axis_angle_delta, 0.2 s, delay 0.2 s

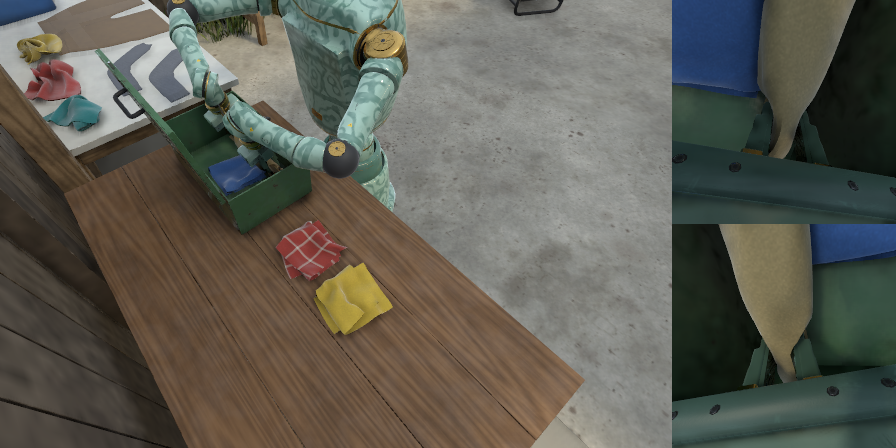R 416 -89 48, -26 -2 -97, 97 4 -26, 19. L 411 108 45, -27 -1 -96, -96 -4 27, 23. Base. Camera 755 888 863, -35 -47 -81, -78 62 -2

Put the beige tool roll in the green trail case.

right position: -0.5 0.1 -0.1; rotation: 0.85 0.52 -0.04 0.1; gripper: 1.0
left position: -0.4 0.0 -0.1; rotation: -0.57 0.79 -0.23 0.2; gripper: 1.3
base: 0.0 0.0 0.0
